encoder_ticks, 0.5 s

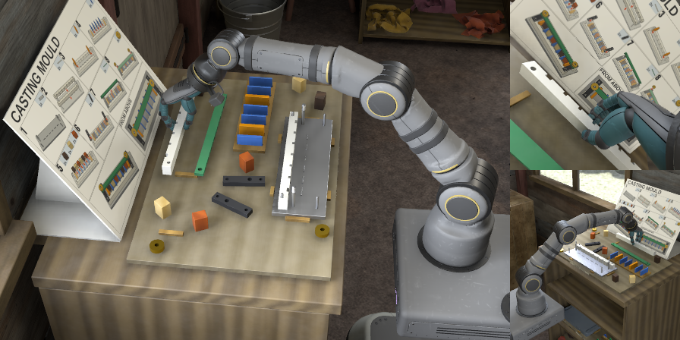R joints 16 35 3 57 7 52 -14, 640 -118 56, 0 0 -100, 100 -5 0, 13, tips 13 26 104, 20 51 105, 6 51 105. Torso joints 359. Base. Camera 360 1114 1112, 7 -72 -69, -100 -9 -1
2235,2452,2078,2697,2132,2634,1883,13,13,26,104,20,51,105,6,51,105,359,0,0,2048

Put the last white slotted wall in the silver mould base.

2237,2445,2079,2657,2131,2681,1883,0,14,41,99,19,44,102,5,44,102,359,0,0,2048
